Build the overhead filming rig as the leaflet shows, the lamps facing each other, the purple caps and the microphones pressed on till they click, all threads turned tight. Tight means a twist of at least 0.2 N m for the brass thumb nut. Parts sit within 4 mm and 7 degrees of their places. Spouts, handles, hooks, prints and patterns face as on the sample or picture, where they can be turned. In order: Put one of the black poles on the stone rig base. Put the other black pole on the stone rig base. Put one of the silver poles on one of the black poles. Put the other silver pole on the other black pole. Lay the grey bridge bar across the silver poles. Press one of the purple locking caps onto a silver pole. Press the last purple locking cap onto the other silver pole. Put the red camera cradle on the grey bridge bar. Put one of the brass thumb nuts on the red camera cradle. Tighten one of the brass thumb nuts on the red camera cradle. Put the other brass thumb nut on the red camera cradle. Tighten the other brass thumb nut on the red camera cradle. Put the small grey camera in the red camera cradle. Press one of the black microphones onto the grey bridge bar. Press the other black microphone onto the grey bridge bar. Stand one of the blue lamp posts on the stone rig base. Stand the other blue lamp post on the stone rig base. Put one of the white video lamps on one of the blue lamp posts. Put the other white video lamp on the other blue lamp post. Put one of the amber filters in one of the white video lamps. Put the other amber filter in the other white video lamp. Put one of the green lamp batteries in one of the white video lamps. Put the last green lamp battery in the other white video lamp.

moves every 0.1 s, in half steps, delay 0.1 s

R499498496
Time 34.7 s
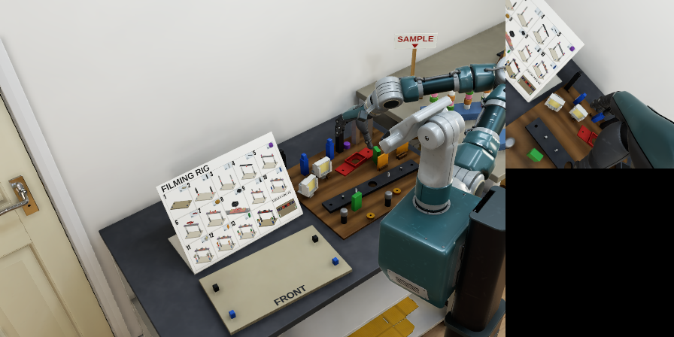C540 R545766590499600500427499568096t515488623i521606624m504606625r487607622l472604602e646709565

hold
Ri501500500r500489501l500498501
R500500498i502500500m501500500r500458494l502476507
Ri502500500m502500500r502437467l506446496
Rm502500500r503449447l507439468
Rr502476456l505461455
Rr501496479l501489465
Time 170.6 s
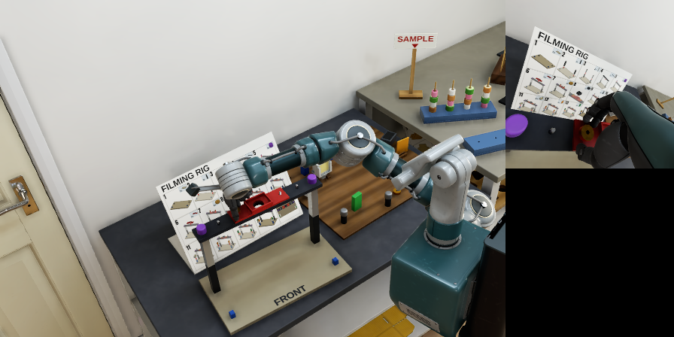C540 R455762518500600500489500599033t515522624i524571625m506571625r490541561l478540556e535719523

R504500499498418500500r500498503
R504498499498400500500r500499503
R504498501500390500500e557520593
R504498499500386500500r500501501
R504500499498386500500r500501501
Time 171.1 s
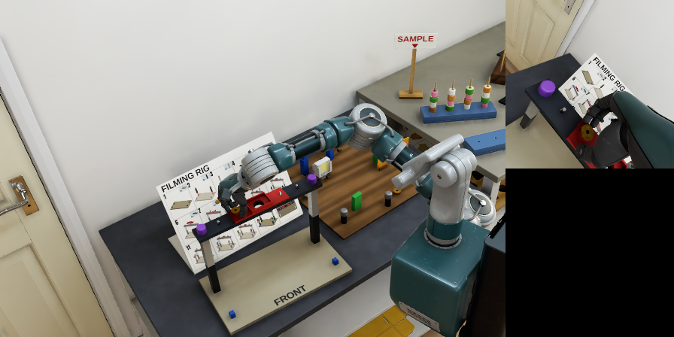C540 R456761518500600501421499562032t515523625i523570625m506571625r490539564l479539559e545722543

R502500500498386500500r500501501e534558566
R500500502498386500500e519552545
R500498500498388500500r500500501
R498498499498392500500
R498500499500392500500
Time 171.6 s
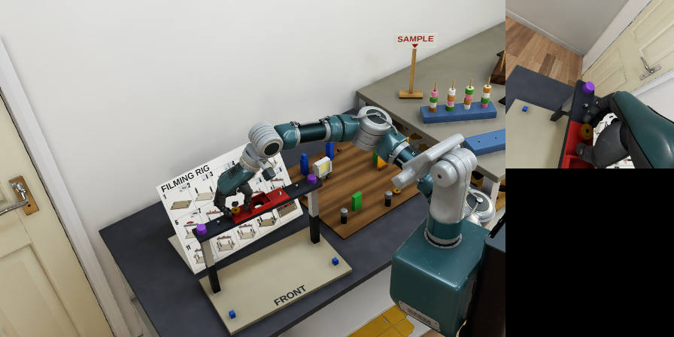C540 R456761518500600500405500470032t515523625i523570625m506571625r490540566l479539559e552734557

R498500499500392502500
R500500498500392502500
R501500498500400500500e432490420
R501502496500416500500e437466410
R500498498500434500500
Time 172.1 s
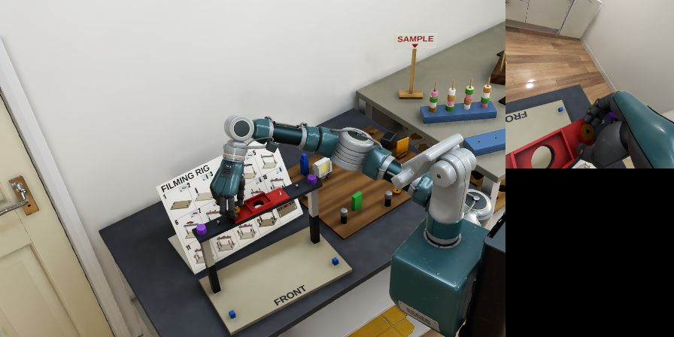C540 R456761519500600500464500407032t515523625i523570625m506571625r490540566l479539559e539743546

R501498498500460502500
R501498498
Re495490489
R504500501502500500500
R503500497
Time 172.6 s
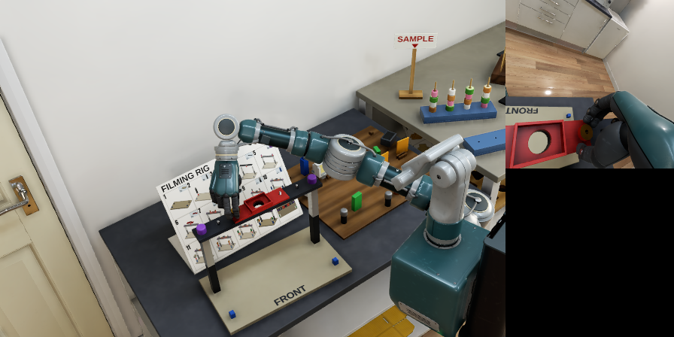C540 R455761519499600499487499401032t515523625i523570625m506571625r490540566l479539559e531738533

hold
hold
Rt500506500i500496500m500495500
R503502495500502498500
R501502496500508498500t500506500i500496500m500495500
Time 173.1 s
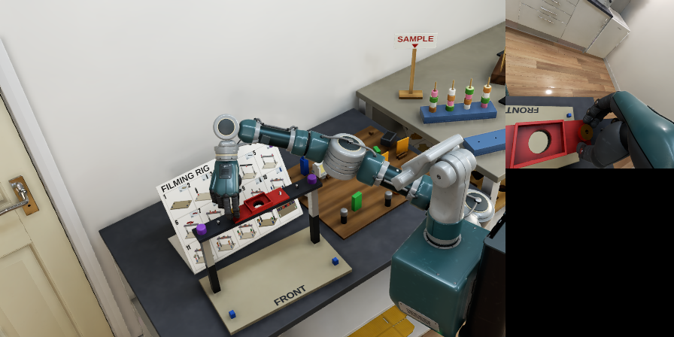C540 R456761519499600500487500401027t515526625i523568625m506568626r490540566l479539559e531737533

R501502498500518500500t500504500i500496500m500496500
R504500499502540501500t500504499i500499500m500498499e543494570
R506500499500562500500t501509497i500497499m500497498r500501498l500500498
R506500499500588500500t502512496i499496498m500496498r500500497l501500497
R503500497500604500500t502513496i499494498m500494498
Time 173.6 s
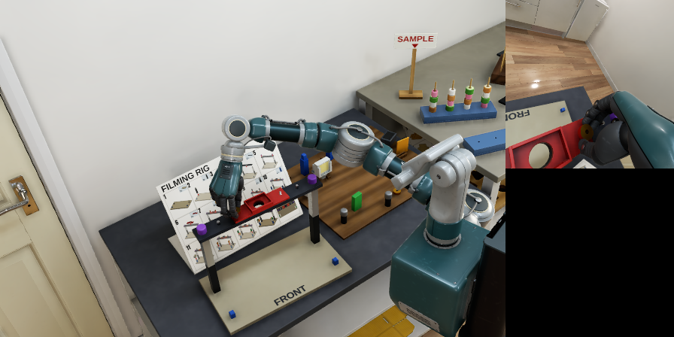C540 R456762519500600500456500410019t514531624i524565625m506565625r490540565l479539558e539736544

R503498495500610502500t502513496i499493498m500493498r500500497l501501497e579446549
R503498495500608502500i499492498r500500497
R501498496500606502500t503514496i499492498m500493497l500500498
R499500494500606502500r500500497l500500498e530408460
R499500494500610502500
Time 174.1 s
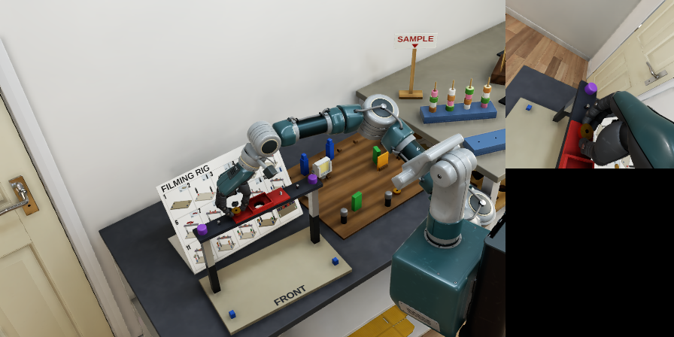C540 R456762518500600500402500481018t515531624i524565625m506563624r490540561l479540554e556723554

R499498496500612502500r500501497l500501498
R499500496502616500500e473430395
R498500499502616500500e452466402
R497498497502618500500m499494498r500501499l500501499e431514426
R495500497502616500500e414558449
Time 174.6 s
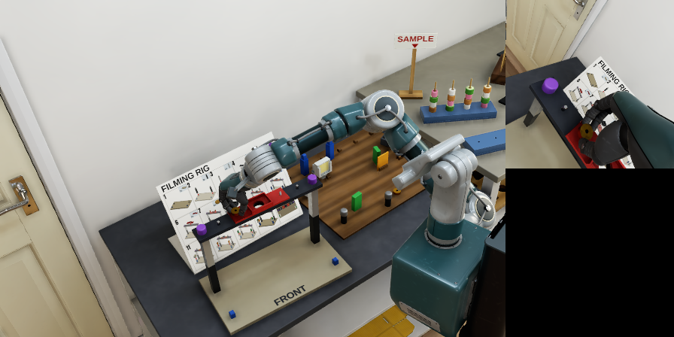C540 R456762518499600499429500570018t515531624i524565625m506563624r490541558l478541552e553704533

R498500499502606500500e412574457
R499500496502588500500e425574460
R503498497500560500500t501507498i500496499m500497499e448556473
R503498497500528498500t500499500i500501500m501500500
R504498499500502498500m500501500e487522505
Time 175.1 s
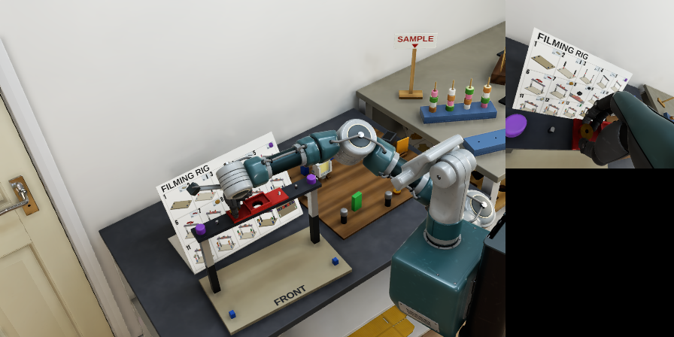C540 R455762518498600500494500600018t515531624i524565625m506563625r490542557l478541551e536718523

R503498497501486498500t500499500i500502500m500502500e500514516
R504498499500466500500t500498500i500502500m500502500
R504498499500442500500t500497500i500503500m500503500
R504498501500418500500t500496500i500503500m500503500r500500501l500500501
R504500499500400500500t500496500i500501500m500503500r500500503l500500503e554506588
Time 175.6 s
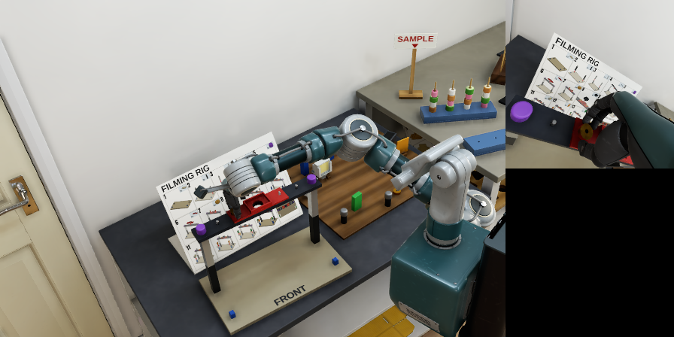C540 R456762517500600500466500594025t515527624i524569625m506567625r490542557l478541551e538720530

R504500499498390500500i500501500r500499504l500499503
R504500499498388500500t500498500m500502500
R502498500500386500500r500498504l501498504e543548576
R502498500500386500500
R502498500498388500500r500499503e519554545
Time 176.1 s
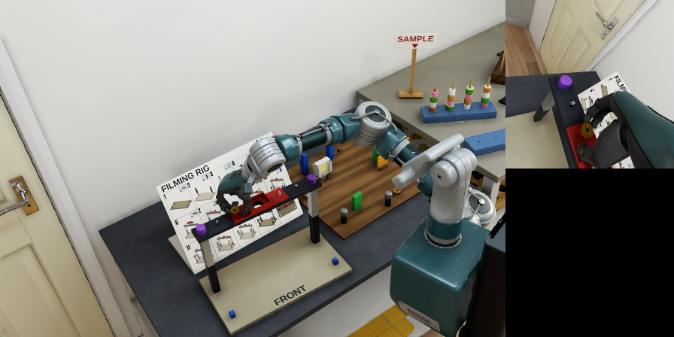C540 R456761518500600501404500527031t514524624i524570625m506570625r490540562l479540556e550726551

R500500500498390500500l500500502
R498500500498390500500r500501501
R498502499500390500500r500501501
R498500499500392500500
R499498496500394500500e436516437
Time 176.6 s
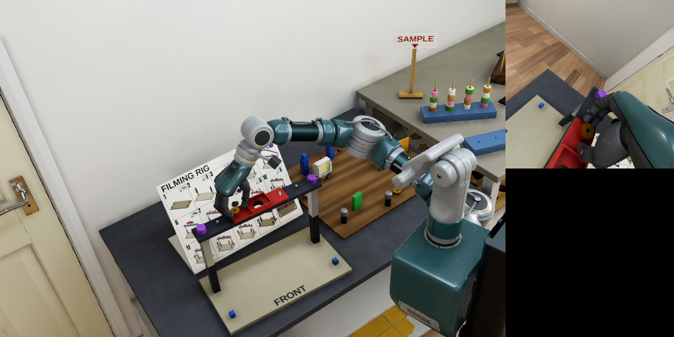C540 R456761519500600500422500437031t514524624i524570625m506570625r491540565l479539559e548741556

R501500496500400500500r500500501e433488419
R501500498500416500500l500500501e437470408
R500500498500434500500
R500498498500460502500e459478423
R501500498
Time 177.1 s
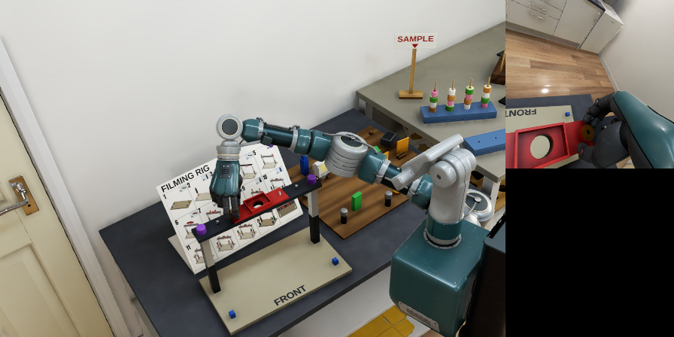C540 R456761519500600499484499401031t514524624i524570625m506570625r491540566l478539560e533739537

hold
hold
hold
R501502498502500500500t501504500i500496500m500496500
R501502498
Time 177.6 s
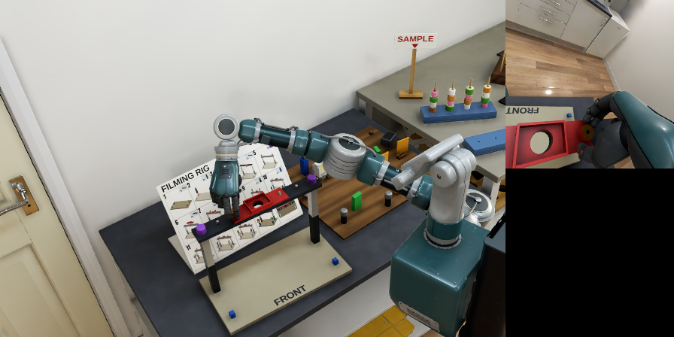C540 R456761519500600500487500401031t514524624i524570625m506570625r491540566l478539560e532737533

R501502498502506500500i500496500m500496500
R501500498502516500500t500503500i500496500m500496500
R502500500500538500500t500503500i500496500m500496500e539498561
R504500499500560500500m500501500
R506500499500584500500t500503499i499499499m500499499l500500499
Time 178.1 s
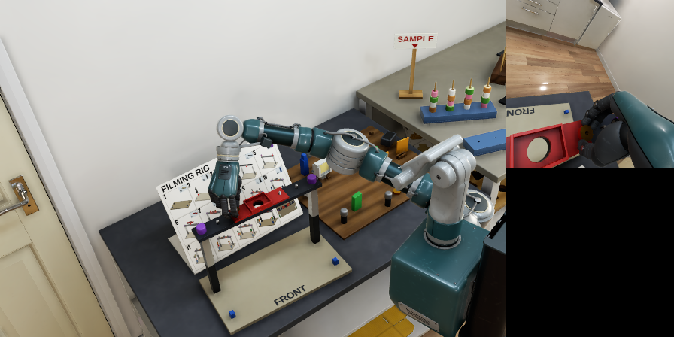C540 R455762519500600501470501405020t515529624i524564625m506564625r491540566l478539560e535737538

R505500497500602502500t501509497i499497499m500496498r500500497l501500497e585470581
R503500495499610502500t502515495i499494498m500492497
R503498495499610502500t502513496
R503498495499608502500i499493498m500491497r500500497l501500498e550418494
R501498496500606502500t502512497l500500498
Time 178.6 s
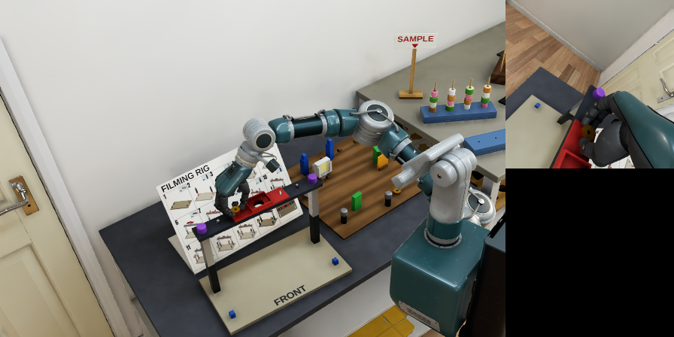C540 R456762519501600500408500462018t515531623i524563625m506565624r491540563l479539557e553728554

R501498496500606502500r499500497l500500498e514404437
R501500494500610500500t502510498i499495499m500493498r499500497l500500498
R501500496500616500500t502512497i499494499l500501498
R499500496500618500500t502513496i499493498m500492497r500501497l500501498e455462404
R497500497502616500500l500501498e433508426
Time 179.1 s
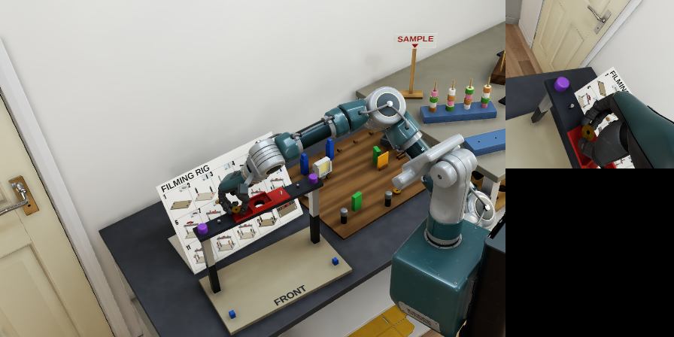C540 R456762518500600499415500553018t516531624i524563625m506565625r490540559l479540553e556706539

R497500497502616500500i498493498l500501498e417550446
R499500496500606500500e415572461
R501500496500590500500t501513496r500501499l500501499e426574464
R503500497500562500500t500507498i500497499m500496499e446558472
R503498497500530500500t500499500i501500500m500499500r500500501l500500501
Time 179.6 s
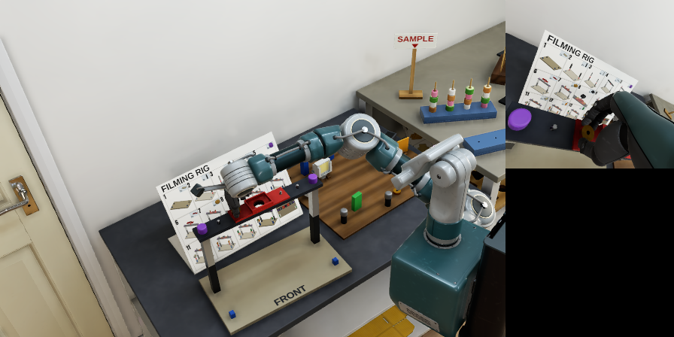C540 R455762518499600500487500599018t516531624i524563625m506564625r490541557l478542551e538716525

R503498497500504500500i500501500m500501500r500499501l500499501
R503498497500488500500t500499500i500502500m500502500
R504498499500468498500t500498500i500502500m500502500e511510538
R504498499500444498500t500497500i500502500m500503500
R502500501498420500500t500497500i500503500m500503500
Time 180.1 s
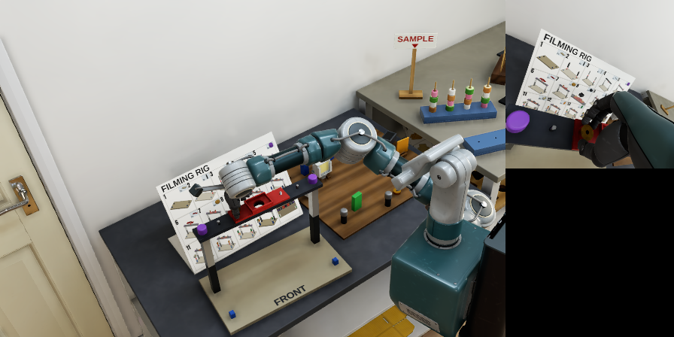C540 R456761517500600500480500598023t515528624i525566625m506567625r490540558l478541552e536719526

R502500500498402500500t500497500r500500501l501500501
R504500501500390500500t500497500i499503500r500499503l501498503
R504500499500386500500r500501505e554534588
R502498500498386500500r500500504l500499505
R502498500498386500500t500499501e533554562
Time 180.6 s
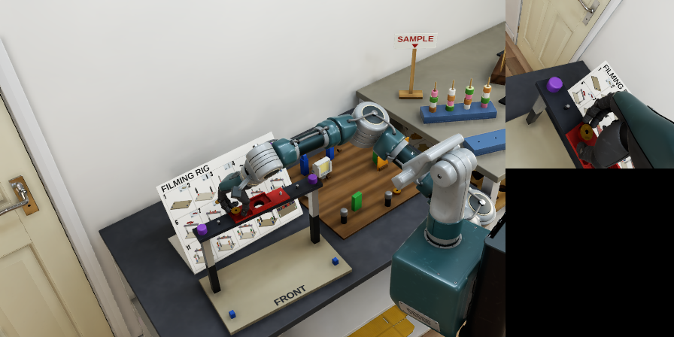C540 R456761518500600500412500547030t515524624i524570625m506570625r490540561l479539555e548724547

R500500500498388500500r500500502e519556545
R500500500498390500500r500500502l501500502
R498500499498390500500r500500502
R500500498500390500500r500500502
R500500498500392500500e446538463
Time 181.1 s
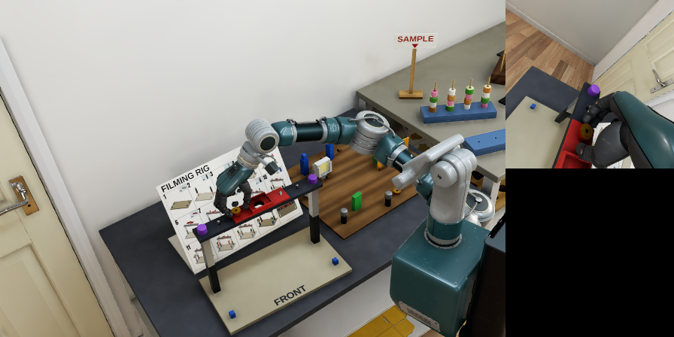C540 R456761519500600500411500454031t515523625i524570625m506570625r490540565l479539559e551738557

R500500498500394500500
R499500496500398500500e431488418
R499502496500414500500e437468408
R500498498500432502500
R502498500500458502500
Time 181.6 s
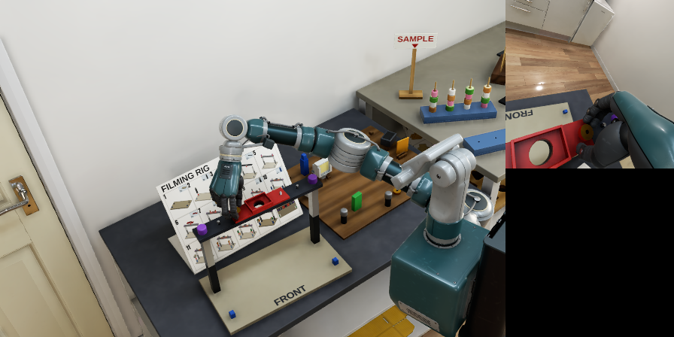C540 R456762519501600500474500403031t515523625i524570625m506570625r490540566l479539559e536739542

hold
R502500501502496500500
hold
hold
hold
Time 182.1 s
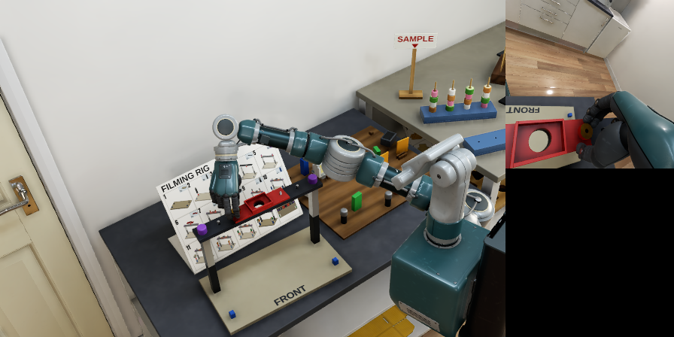C540 R456761519500600500487500401031t515523625i524570625m506570625r490540566l479539559e531737532

hold
hold
R505498497
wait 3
R503502497t500502500i500499500m500499500
R503504495500502502500t500506500i500495500m500495500e507498511
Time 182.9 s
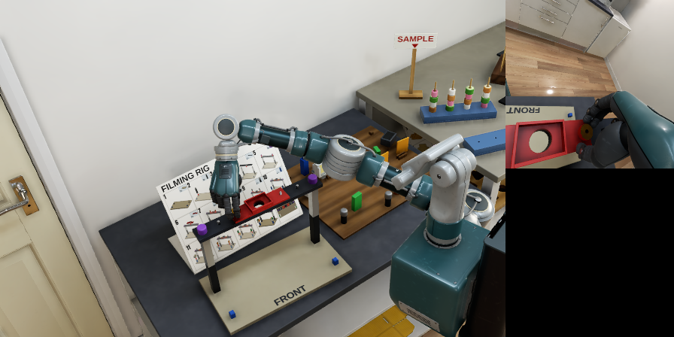C540 R456761519500600501487501401031t515524625i524570625m506570625r490540566l479539559e531737532

R503504495500506502500e513498520
R503502497500516502500t500505500i500495500m500495500e522494534
R504500499498540500500t500502500i500499500m500499500
R504500499498564500500t500507498i500498499m500497499r500500499l500500499
R504500499500588500500t501514495i499495498m500495497r500500497l500500497
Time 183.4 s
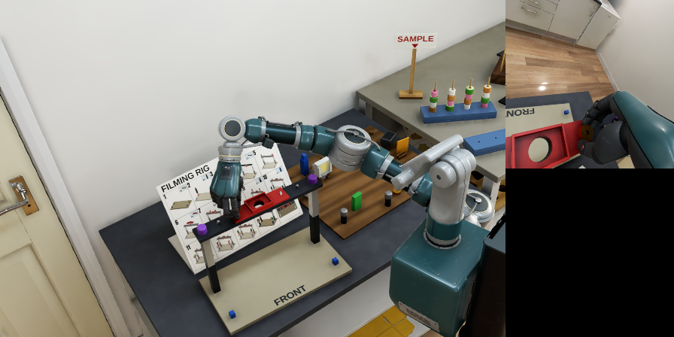C540 R456762519500600501469500405021t515529625i524565625m506565626r490540566l479539559e536736540

R503500497500604500500t501515495i499494498m500493497
R503498495500610502500m499492497r500500497
R503498495500608502500t502514496i499493499m499490497r500500497l501501497e564430518
R501498496500606502500
R499498496500606502500r500500497
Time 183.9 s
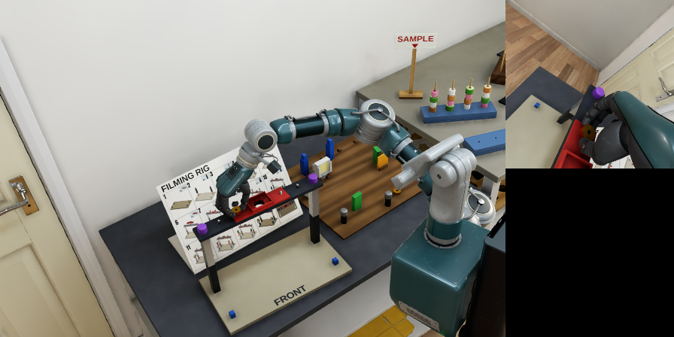C540 R457762518500600500407500463017t515532624i523563625m506565625r491540561l479540555e554727555

R499498496500610502500i499494498r500500497l500500498e509406434
R499500496500614502500
R499498496502616500500t502512496m500492497r499501498l500501498e473428395
R500498498502616500500i499495498e451468405
R498498499502616500500l500501499e430516430
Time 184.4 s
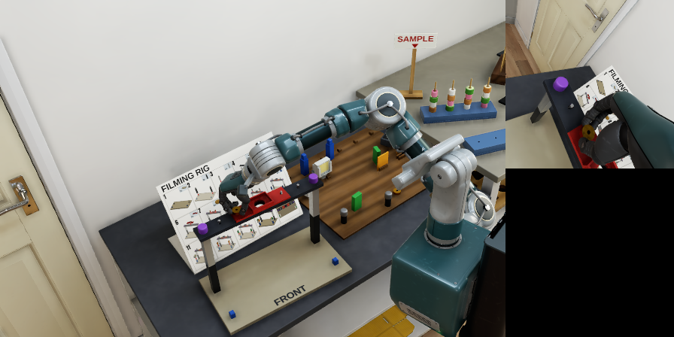C540 R456762518500600499416500555017t516532624i523563625m506565625r490541558l479540552e556706539

R498498499502616500500t500513496i499494498r500501499l500501499e414558451
R500500498500604500500t500512497e414572459
R501500496500588500500t500513496e427572462
R503498497500558500500t501507498i500497499m500496498e450554471
R503498497t501500500i500501500m500500501r500500501
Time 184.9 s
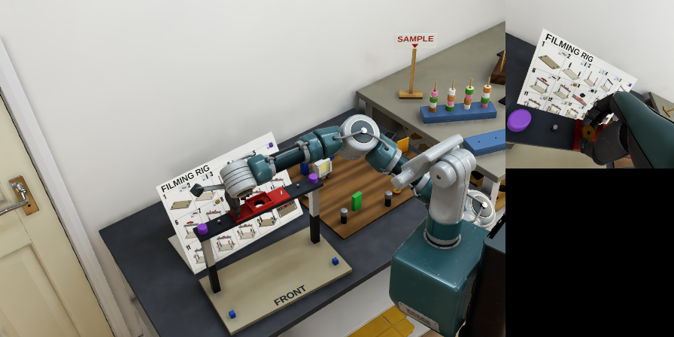C540 R456762518499600499489500599017t515532624i523563625m506565625r490542556l478542551e538716525

R504496499502500500500t501499500m500501500
R504496499500486500500t501499500i500502500m500502500
R504498499500466500500t500498500i500502500m500502499
R502500500500442500500t500497500i500504500m500503500e525508564
R504500499500418500500t500497500m500503500
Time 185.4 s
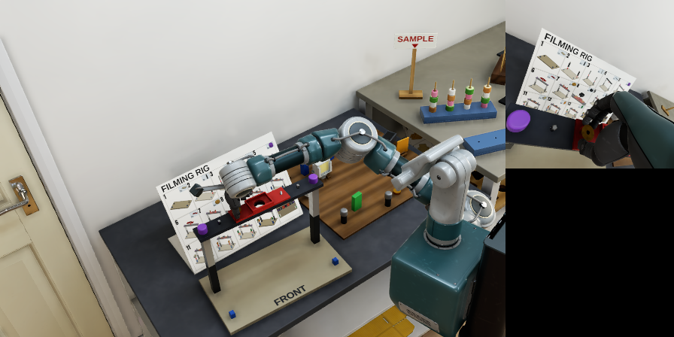C540 R456762518500600500479500598023t515529624i523566625m506568625r490542557l478542551e537719526

R502500501500400500500t500496500r500499502l500499502
R504498501500390500500r500500504l501498503
R504498499500386500500t500497500i500501500r500499503l501498505e553536586
R501500498498386500500l500499504
R501500498498386500500r500500502
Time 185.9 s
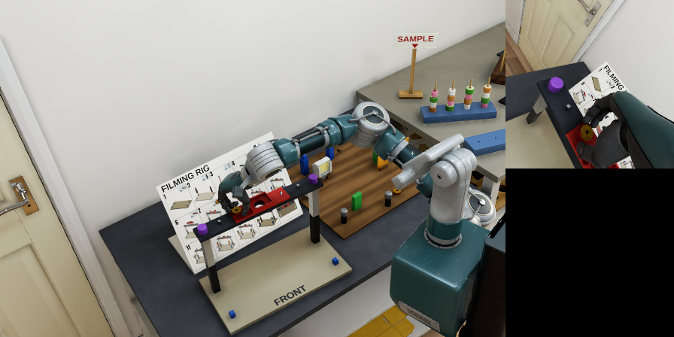C540 R456761518500600501411500545030t515524624i523569625m506570625r490541561l479539555e548724548

R500500500498388500500i500501501r500500502l500500502e517556545
R500500500498390500500
R500498498500390500500r500500502l500500502
R500502498500390500500r500500502l500500502
R498500499500390500500r500500502
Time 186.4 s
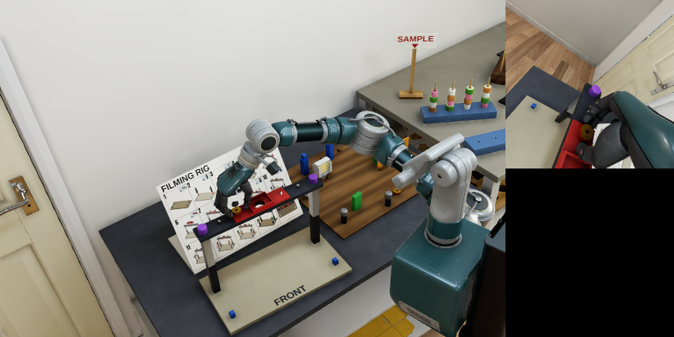C540 R457761519500600501412500453032t515524624i523570626m506570625r490541564l478539558e551738557

R500500498500392500500r500500502e434516438
R499500496500398500500e431486416
R499500496500412500500e435466400
R499500496500434500500
R501498498500464502500
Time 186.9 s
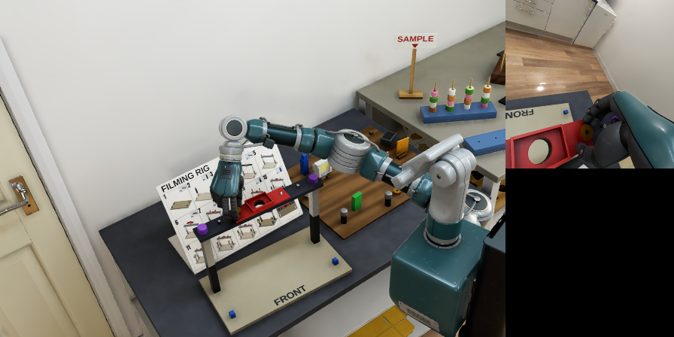C540 R456762519500600500477500403032t515524624i523570626m506570625r490540566l478539560e536740541

hold
hold
hold
R504500499502500500500i500498500m500499500e501492498
R506500499502502500500t500504500i500494500m500495500e505490505
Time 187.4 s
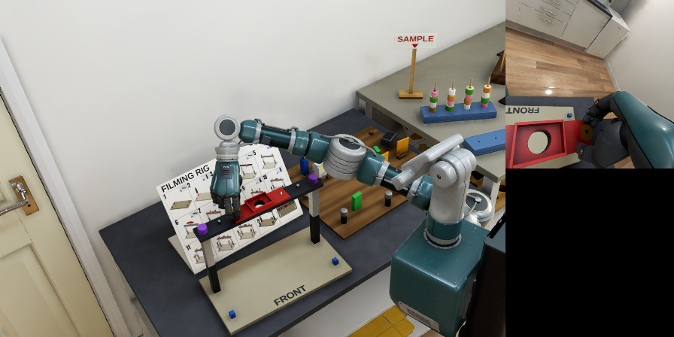C540 R456762519499600500487500401032t515524624i523570626m506570625r490540566l478539560e532738534

R506500501502508500500i500494500e512492516
R504502501500518500500t500504500i500495500m500495500e520494530
R504502499500538500500t500504500i500498499m500499500
R504500499500562500500m500501500e555502577
R504498499500588500500t500503499i500497499m500498499
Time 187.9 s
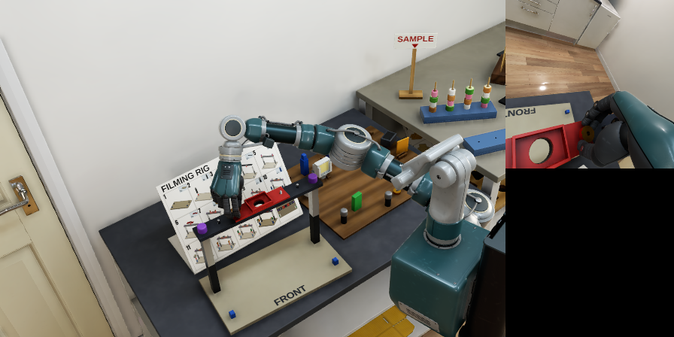C540 R456762519500600501469501405022t515528624i524564625m506566626r490540566l478539560e537736541

R503498497500606502500t501508498i499493499m500493498r500500498l501500498
R503498495500610502500t501514496i499491498m500490497r500500497e577448547
R501498494500608502500t501513496i499493498l501500497
R499498496500606502500t502513496i499493498m499489496r500500497
R499498496500606502500r500500497l501500498e530410462
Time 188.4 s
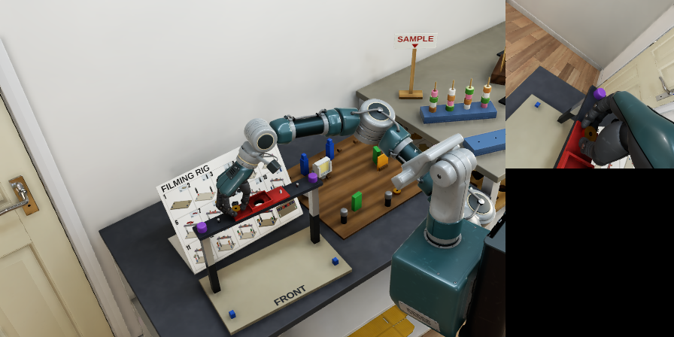C540 R457762518501600500407501463015t515532623i523560625m507566626r490540563l479539557e554727555

R501500498500608502500i499494498l500500498
R501498498500614502500t501511497r500500497l500500498e493410411
R500500498502616500500t501509497i499495498m500491497l500500498
R498500499502618500500t500508498i499495499r500501497l500501498e451468405
R498498499502618500500i499496499l500501498e428516431
